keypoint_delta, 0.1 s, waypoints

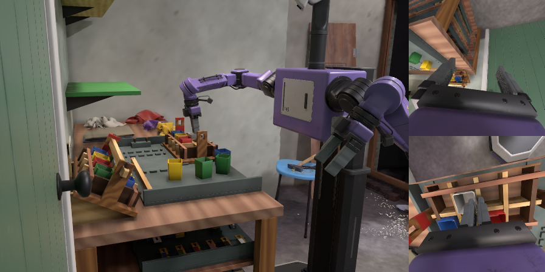R -37 351 1636, 15 99 8, 34 3 -94, 10. L 310 260 838, -57 82 5, -8 0 -100, 94. Base. Camera 470, 0 23 97, 100 -1 0

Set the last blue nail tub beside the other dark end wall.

R520464461498500505501500497 L501500500500500499499500499 B500500500
